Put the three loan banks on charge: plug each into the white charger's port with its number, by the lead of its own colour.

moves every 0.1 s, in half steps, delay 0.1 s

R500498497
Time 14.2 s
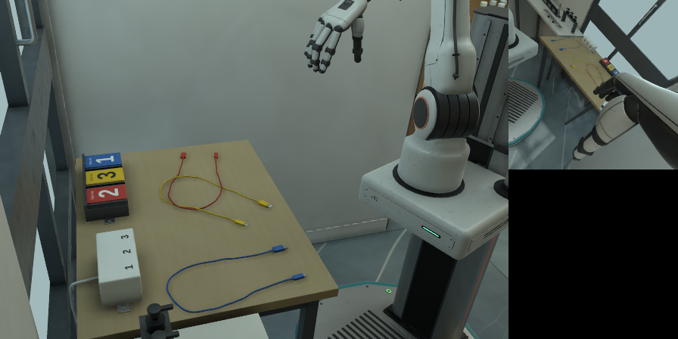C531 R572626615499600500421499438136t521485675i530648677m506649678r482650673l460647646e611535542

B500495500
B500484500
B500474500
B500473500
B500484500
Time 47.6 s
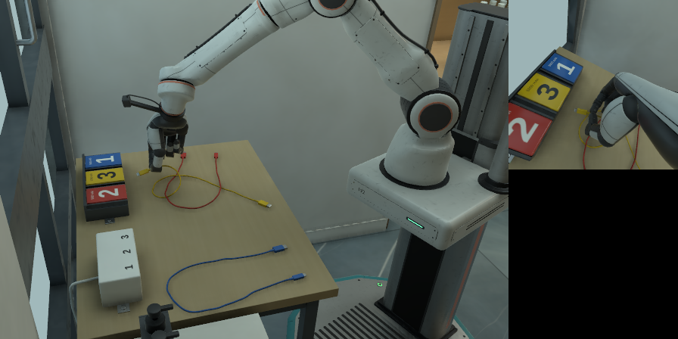C531 R440683539490595470476527593000t524553654i527571656m509562598r486558587l470557579e545556521

R484504497l501500499
Rt501509496i501491494m500500499r500501499
Rt500507497i500493495r500501499
Rt500504498i500496497
Ri501496498m500500502r500500501l500500501
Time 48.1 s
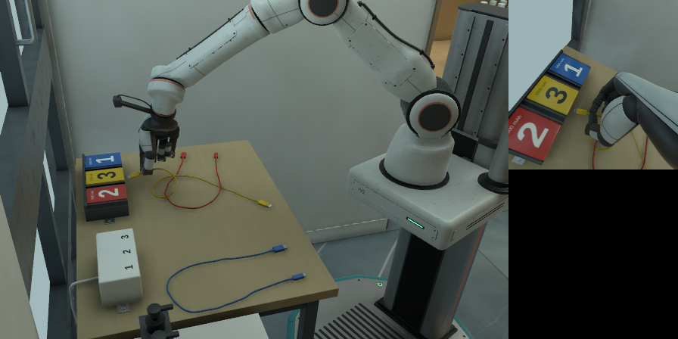C531 R436685537490593466476531592000t524553654i527571656m509562597r486559586l470557578e542559522

Ri501495497
Rt501504499r500499502l500500502
hold
R503498500497502500500t501505498i501494497
R504500501492504501500r499500499l501500500
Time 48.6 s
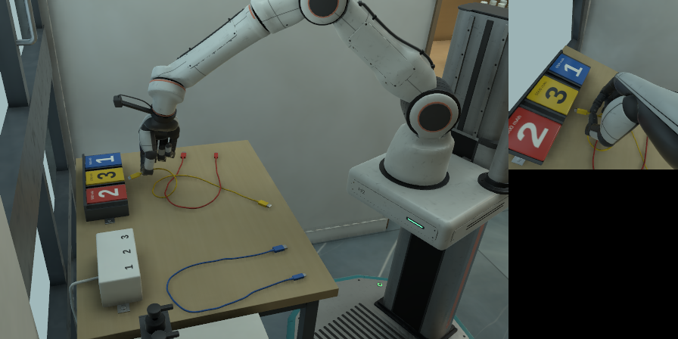C531 R436685537489593466476531592000t524553654i527571656m510562598r486558588l469557580e542559522

R505502504484508500500t501506498i501493496l501500499
R503504505477512499500t501507497m499500500
R503504505473512501500m499500499r500501499
R505504507472512502500t501508497i502492495
R503502505473514504500t501508496r500501499l500500499
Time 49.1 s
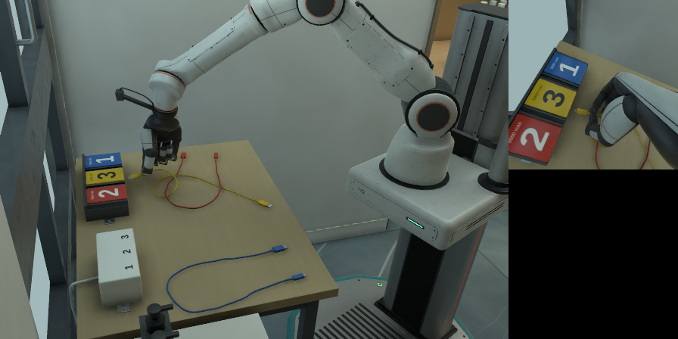C531 R436686537486587452484546587000t524553654i527571656m509562598r486558587l470557579e541560526

R503502505475512505500t502509496i502491494m500500499
R502500504481510504500i501490494m500500498r500500499l501500499
R500500503487506502500t501510495i501490493r500500498l501500499
R500498500493502502500i502489493
R502498501t502511495m500501499l500501499
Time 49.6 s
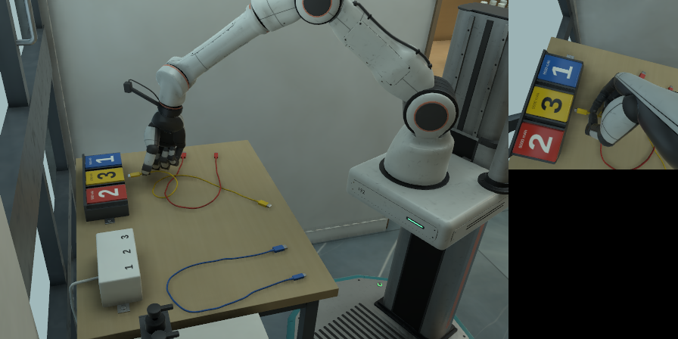C531 R435686538478575438491562578000t524554654i527571656m509562596r486558586l470557578e542562531

Ri501488492r500501499l500501499
Rt502512494i502488492m500501499r500501499
Rt501512494i501488492m500500499r500501499l501500499
Rt501509496i501491494
Rl501500500
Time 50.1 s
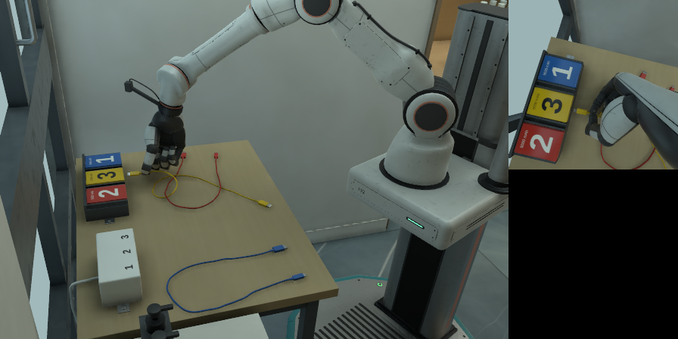C531 R435686538478574437490563577000t524554654i527570656m509563594r486559584l469558576e542562532

Rm500500501
Rt499507497i497494496r500499501
Rt499504498i496496497m500500502r500499502l500499502
R510498501503502500500m500499503r500499503l501499503
R524496502504502501500m500499504r500499503
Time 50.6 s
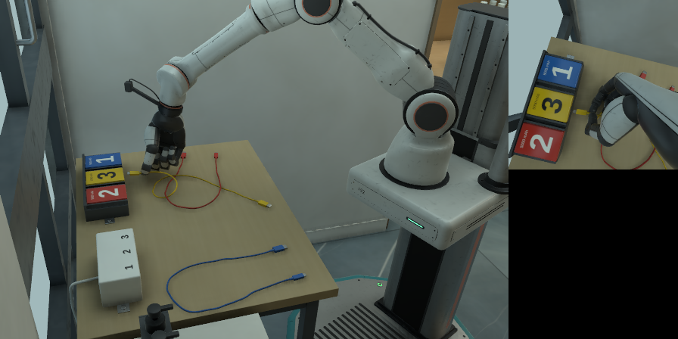C531 R435686538478574437490563577000t524554654i527571656m509563595r486559585l470557577e542562532

R529494506512502502500l501500502
R521494515521506502500r500500502
R509496521530508502500
R501496524533508502500m500501501
R496494523534508503500
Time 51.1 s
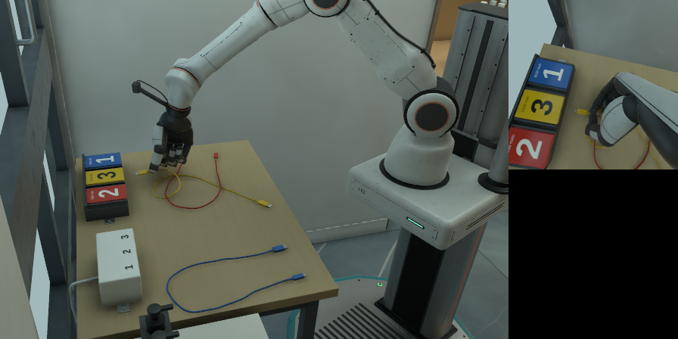C531 R440686542474582449493551586000t524553654i527571656m509561599r486558589l470557580e545557528

R496494523534510503500t501505498
R498496524534510503500i501494497r499500499
R496496526534510503500
R496496526533510504500t501506497i501493496m500500499l500500499
R496498523533512504500t501507497r500500499
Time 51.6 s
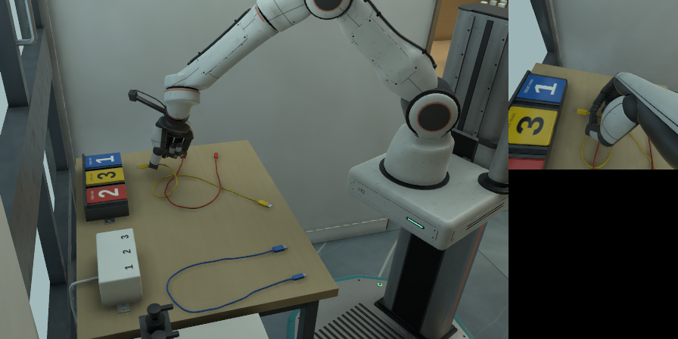C531 R439686551470593479500522597000t524553654i527571656m509562599r486558588l470557580e544557523

R498504521530512505500i502492495m500500499
R499512517524508502500t502508497m500500499r500501499l501500499
R500518513516506503500t502509496r500501498
R500524506509504502500i501491494m500500498l500500499
R502524501t501510496i501490494l500500499
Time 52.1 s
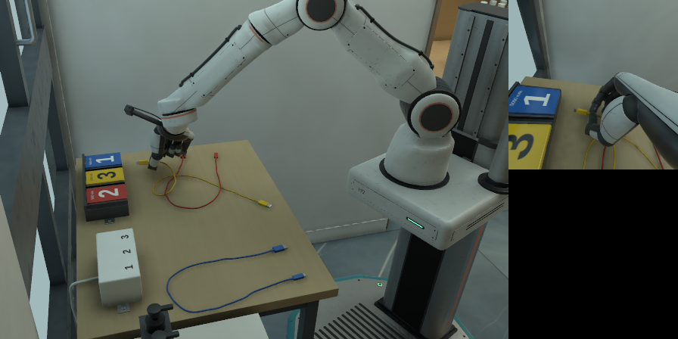C531 R438688557467594502507500600000t524554655i528571656m509562598r486559587l470557579e540562519

R502526501t501510495r500500499l500500499
R500518500t502511495i502489493m500501499
R503510500r500501499l501501499
Rt501508496i501492495
Rt501505498i501495497m500500501l501500500
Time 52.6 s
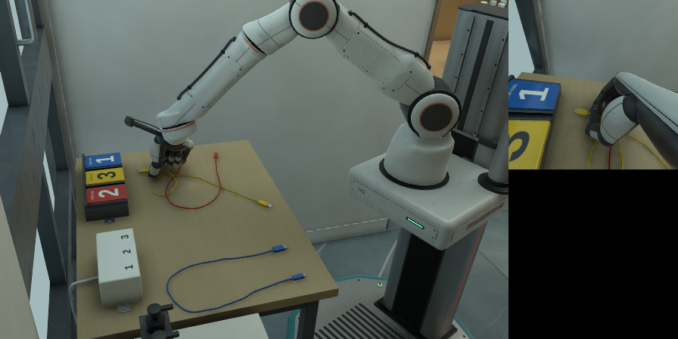C531 R438694558466594504508499600000t524554655i527571656m509563595r486559585l469557577e537566518

Rt501504498i501496497m500499502r500499502l501499502
Rt501503498i501497498m500500503
Rt501501499i500504499m499499504r500498504l501499503
Rt500497499i498511500m499500507r500499506l501498504
Rt500496500i498513501m500500507r500499506l500498504
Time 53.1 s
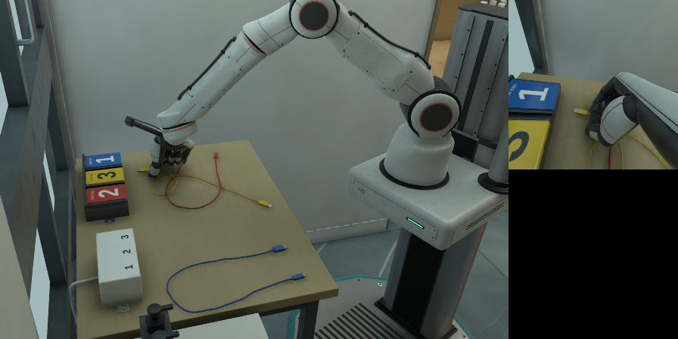C531 R438694558466594504508499600000t524553655i527572656m509562598r486558587l470557579e537566518

Rm500500503r500500503l500500503
Rm500500502r500500502l500500502
hold
Rl500500501
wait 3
R511478499
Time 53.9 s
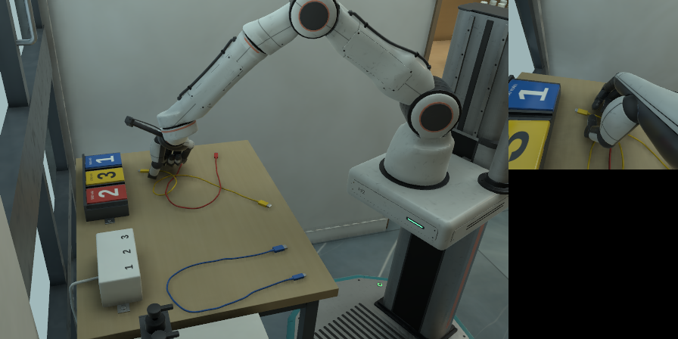C531 R438694558466594504508499600003t524549655i526585657m509562606r486557594l470555585e537566518

R520460498
R524454497
R521462497
R513476498
R506490500
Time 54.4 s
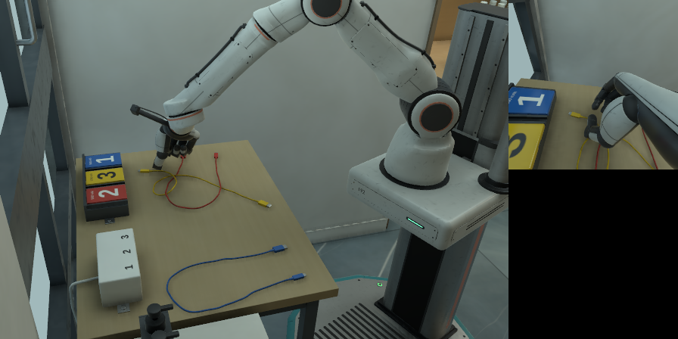C531 R442685557466594504508499600003t524549655i526585657m509562606r486557594l470555585e542559518

hold
hold
R512498495500488497500
R525494489500476494500
R537490487498464493500
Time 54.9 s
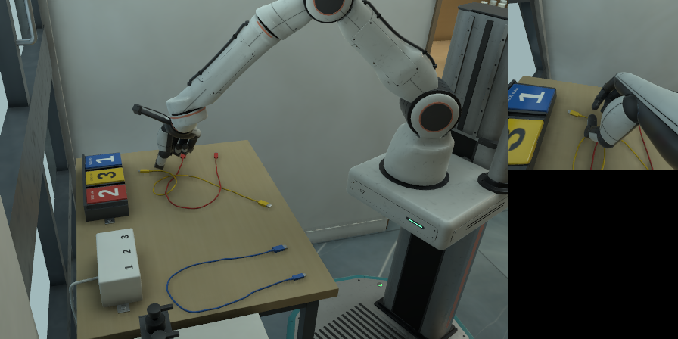C531 R444685556468595502502499600003t524549655i526585657m509562606r486557594l470555585e544557518

R543490484496450492500
R549490479495440490500
R558488475493434489500
R559488474495432490500
R559488474495428493500
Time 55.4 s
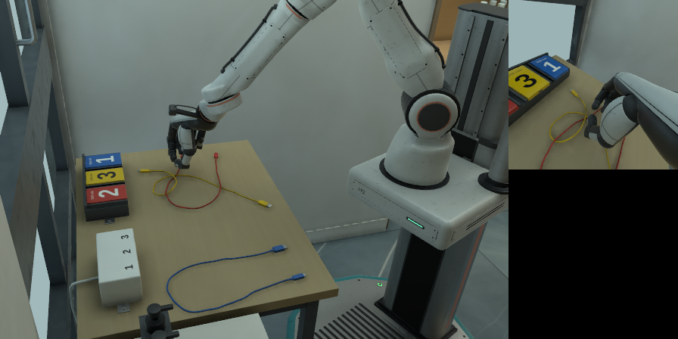C531 R457683550480597485452503587003t524549655i526585657m509562606r486557594l470555585e557545522

R559490474495428493500
R559490474494430495500
R560492472495430496500
R560494472494430498500
R560492472493428499500
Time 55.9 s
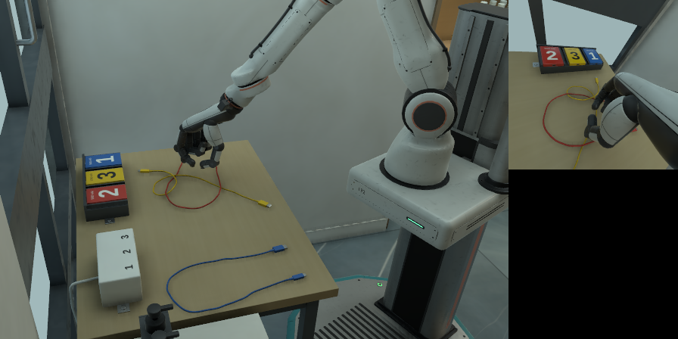C531 R473680542499597476408508538003t524549655i526585657m509562606r486557594l470555585e569538528

R557490473493430499500
R557490473494430500500
R557492473494428500500
R556494474493428499500
R555496473491430498500
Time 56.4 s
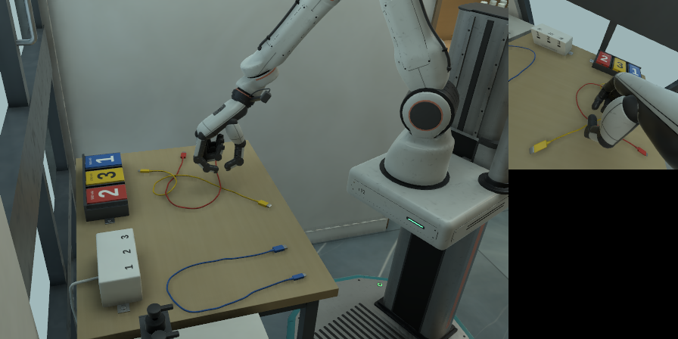C531 R489678534514596478404508471003t524549655i526585657m509562606r486557594l470555585e572538533

R552502473491432498500
R552512473491434498500
R543522477491440498500
R538530480493450496500
R531532485494468495500
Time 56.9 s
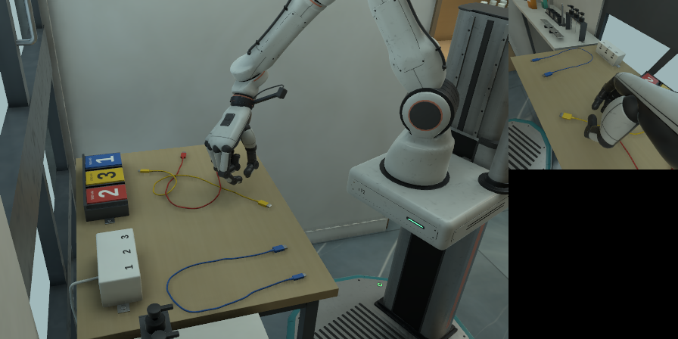C531 R503681528526595485438505422003t524549655i526585657m509562606r486557594l470555585e566542537

R523530488497484495500
R515518492498494496500
hold
hold
R500500500
R501502498
